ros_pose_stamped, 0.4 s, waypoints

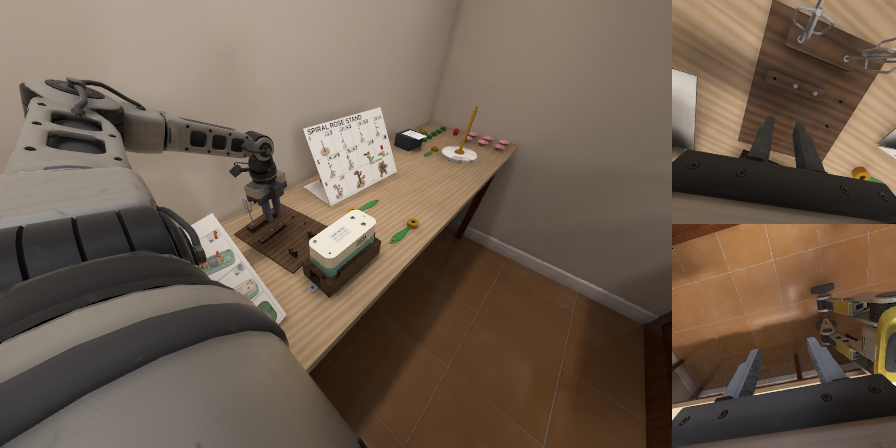R 328 -201 345, 0 0 -100, -100 0 0, 60. L 334 562 120, 0 0 -100, 96 28 -1, 26. Base. Head 45 42. Camera 99 59 550, 52 53 -67, 71 -71 0
right_pose: {position: {x: 0.3283, y: -0.2007, z: 0.3454}, orientation: {x: -0.706, y: 0.708, z: 0.000, w: 0.001}}
right_gripper: {position: 0.0601}
left_pose: {position: {x: 0.3341, y: 0.5618, z: 0.1195}, orientation: {x: -0.600, y: -0.800, z: 0.003, w: 0.000}}
left_gripper: {position: 0.0258}
base: {forward: 0.0000, left: 0.0000, turn_left: 0.000}
head: {pan: 0.786, tilt: 0.735}

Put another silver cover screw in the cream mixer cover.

right_pose: {position: {x: 0.3284, y: -0.2006, z: 0.3452}, orientation: {x: -0.706, y: 0.708, z: 0.000, w: 0.000}}
left_pose: {position: {x: 0.3337, y: 0.6013, z: 0.0837}, orientation: {x: -0.415, y: -0.910, z: -0.002, w: 0.002}}
base: {forward: -0.0001, left: 0.0000, turn_left: 0.000}
head: {pan: 0.784, tilt: 0.735}
